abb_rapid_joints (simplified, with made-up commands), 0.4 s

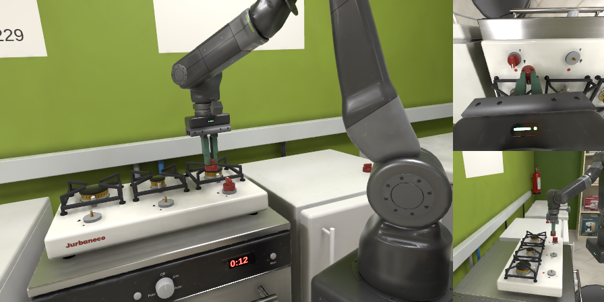R joints -25 26 89 0 66 35, 496 126 1017, 0 0 -100, 18 98 0, 9. Torso joints 444. Base. Camera -159 528 1215, 80 -56 -23, -58 -81 -7
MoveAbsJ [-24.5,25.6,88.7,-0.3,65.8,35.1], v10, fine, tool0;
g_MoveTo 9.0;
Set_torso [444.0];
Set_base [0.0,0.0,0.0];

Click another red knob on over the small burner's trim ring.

MoveAbsJ [-34.5,33.3,79.8,0.5,66.4,48.5], v300, fine, tool0;
g_MoveTo 0.0;
